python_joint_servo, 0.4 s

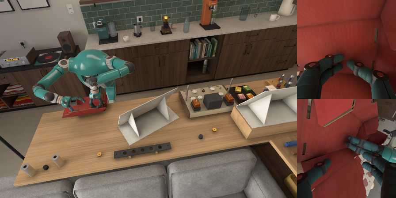R joints 102 52 -50 86 119 -58 -76, 579 47 940, -2 87 -50, -53 41 74, 67, tips 0 -42 145, 12 42 147, -12 42 147. L joints 128 71 -83 105 -79 78 155, 545 145 888, 15 -14 -98, -4 99 -15, 7, tips 0 10 142, 12 -14 145, -12 -15 146. Torso joints 325. Base. Camera 1511 638 1854, -73 -5 -68, 0 100 -7
right.servo_j([1.773, 0.905, -0.876, 1.501, 2.082, -1.005, -1.321])
right.gripper.move(0.067)
right.move_thumb(0.000, -0.042, 0.145)
right.move_index(0.012, 0.042, 0.147)
right.move_middle(-0.012, 0.042, 0.147)
left.servo_j([2.238, 1.243, -1.447, 1.836, -1.373, 1.354, 2.711])
left.gripper.move(0.007)
left.move_thumb(0.000, 0.010, 0.142)
left.move_index(0.012, -0.014, 0.145)
left.move_middle(-0.012, -0.015, 0.146)
torso.move(0.325)
base.move(0.000, 0.000, 0.000)

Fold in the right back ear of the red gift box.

right.servo_j([1.783, 0.885, -0.890, 1.476, 2.082, -0.997, -1.333])
left.servo_j([2.228, 1.239, -1.454, 1.837, -1.379, 1.346, 2.711])
left.gripper.move(0.014)
left.move_thumb(0.000, 0.016, 0.145)
left.move_index(0.012, -0.016, 0.146)
